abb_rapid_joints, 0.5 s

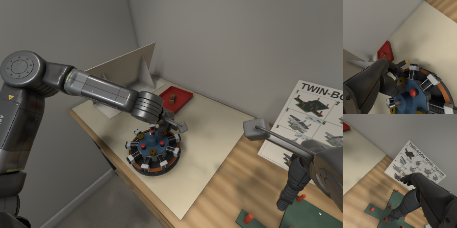R joints 113 49 -66 103 -103 99 -131, 528 -232 1073, 0 0 -100, 100 0 0, 96, tips 15 -12 123, 21 106 124, 4 106 125, -13 107 122, -28 104 102. L joints 138 26 -122 104 87 -77 81, 530 150 939, -14 19 -97, -97 -24 10, 17, tips 15 -30 125, 24 -61 126, 6 -62 125, -10 -42 56, -22 -41 51. Torso joints 179. Base. Camera 282 -162 1398, 51 53 -68, 67 -74 -8
T_ROB_R: MoveAbsJ [113.4,49.5,-66.2,102.7,-103.4,98.5,-130.9], vmax, fine, tool0;
T_ROB_R: g_MoveTo 96.0;
T_ROB_R: Set_thumb [14.9,-12.0,123.1];
T_ROB_R: Set_index [21.1,105.6,124.2];
T_ROB_R: Set_middle [3.9,106.3,125.3];
T_ROB_R: Set_ring [-12.5,106.7,121.6];
T_ROB_R: Set_little [-28.1,104.4,102.2];
T_ROB_L: MoveAbsJ [138.0,26.4,-122.2,103.7,87.0,-77.1,80.9], vmax, fine, tool0;
T_ROB_L: g_MoveTo 16.6;
T_ROB_L: Set_thumb [15.2,-29.9,124.6];
T_ROB_L: Set_index [23.6,-61.2,125.8];
T_ROB_L: Set_middle [6.2,-61.9,125.0];
T_ROB_L: Set_ring [-10.3,-41.9,56.5];
T_ROB_L: Set_little [-21.7,-41.1,51.4];
Set_torso [178.6];
Set_base [0.0,0.0,0.0];

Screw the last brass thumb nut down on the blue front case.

T_ROB_R: MoveAbsJ [113.4,49.5,-66.2,102.7,-103.4,98.6,-130.9], vmax, fine, tool0;
T_ROB_L: MoveAbsJ [133.2,43.7,-115.9,108.0,93.2,-53.3,13.2], vmax, fine, tool0;
T_ROB_L: g_MoveTo 1.7;
T_ROB_L: Set_thumb [15.4,-45.4,119.6];
T_ROB_L: Set_index [22.9,-54.4,123.0];
T_ROB_L: Set_middle [6.0,-55.4,122.4];
T_ROB_L: Set_ring [-10.1,-42.8,55.6];
T_ROB_L: Set_little [-21.6,-41.9,50.5];
